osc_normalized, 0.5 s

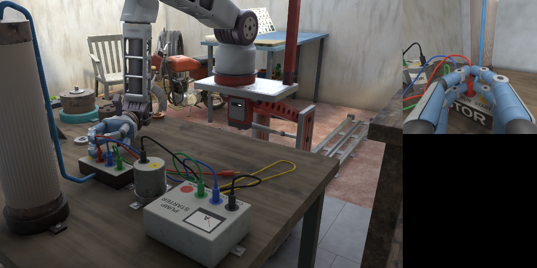R 971 73 71, 89 46 0, 46 -89 1, 0, tips 19 -5 147, 18 7 148, -18 11 146, -18 -11 146. Camera 1405 703 395, -73 -57 -38, -61 80 -1

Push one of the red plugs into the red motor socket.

[0.001, 0.006, -0.020, 0.000, 0.000, 0.000, 0.65, 0.005, -0.323, 0.155, 0.000, 0.387, 0.249, 0.000, 0.340, 0.219, 0.000, -0.344, 0.216]
